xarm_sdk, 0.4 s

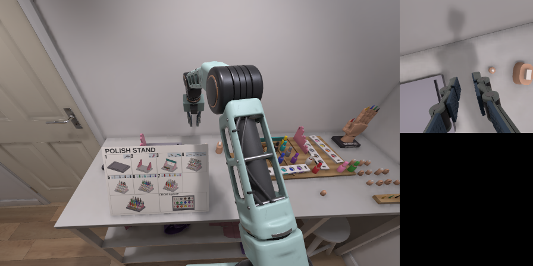R 706 138 193, 27 0 -96, 2 -100 1, 23. Base. Head -2 40. Camera 5 132 714, 76 -3 -65, -3 -100 0
arm.set_servo_cartesian([705.7, 137.9, 193.4, 179.6, -15.9, 1.5])
arm.set_gripper_position(144)
base.move(0.0, 0.0, 0.0)
head.move(-2.0, 40.3)

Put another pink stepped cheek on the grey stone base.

arm.set_servo_cartesian([712.5, 37.4, 197.1, 179.6, -15.9, 1.5])
base.move(0.0, -0.1, 0.0)
